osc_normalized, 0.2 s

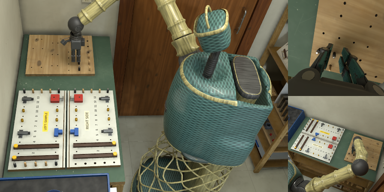R 709 -388 72, 0 0 -100, 17 -99 0, 30. Base. Camera 479 1203 1472, -9 -69 -72, -99 -1 14

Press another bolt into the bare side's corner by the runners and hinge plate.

[-0.019, 0.001, -0.101, 0.000, 0.000, 0.000, 0.46, 0.000, 0.000, 0.000]
